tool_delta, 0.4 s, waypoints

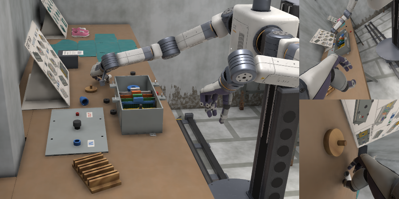R -219 736 1909, 25 71 66, -94 1 35, 21, tips 15 22 124, 15 71 126, 7 44 74, -10 40 66, -21 39 59. L 221 532 1100, -1 100 0, 43 0 -90, 35, tips 15 -22 125, 24 -71 125, 6 -72 126, -10 -40 66, -21 -39 59. Base. Camera 752, 1 40 92, 100 -3 0

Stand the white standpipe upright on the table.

R477500499500536500501t500499500i500501500m500500500r500500500l500500500 L500500500500500500501t500500500i500499500m500500500r500500500l500500500 B500500500
